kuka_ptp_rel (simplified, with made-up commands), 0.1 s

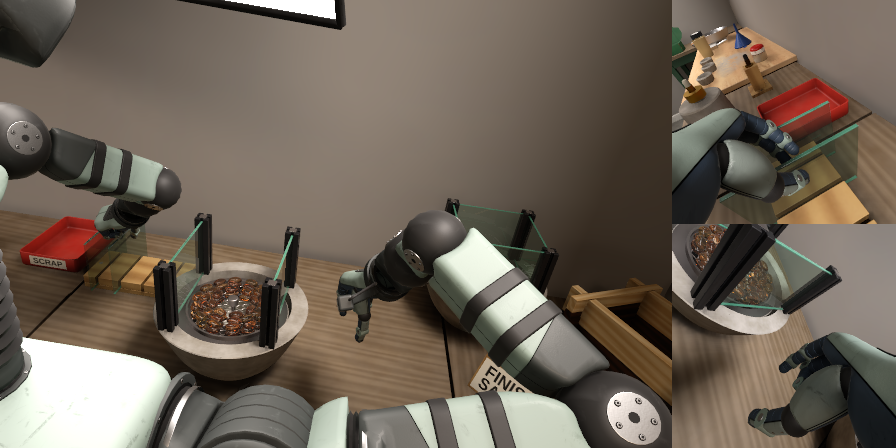R joints 160 80 50 132 70 -12 -63, 394 -282 1018, 0 -1 -100, 87 49 0, 30, tips 13 10 105, 12 69 105, 5 36 62, -8 34 55. L joints 125 -7 29 77 68 -13 80, 626 194 965, 50 0 -86, 0 -100 0, 14, tips 13 -26 104, 20 -53 105, 5 -52 105, -8 -33 55. Torso joints 686. Base. Camera -181 -263 1490, 88 4 -47, 10 -99 11

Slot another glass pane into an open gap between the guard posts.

R: PTP_REL {A1 -0.07, A2 -0.09, A3 -0.03, A4 -0.07, A5 -0.09, A6 0.02, A7 0.00}
R: GRIP(31.0)
L: PTP_REL {A1 -0.21, A2 -0.03, A3 -0.06, A4 -0.10, A5 -0.07, A6 0.07, A7 0.05}
L: GRIP(7.0)
L: SET_thumb({thumb_x 0.0, thumb_y -1.2, thumb_z 0.0})
L: SET_index({index_x 0.0, index_y 1.6, index_z 0.0})
L: SET_middle({middle_x 0.0, middle_y 1.6, middle_z 0.0})
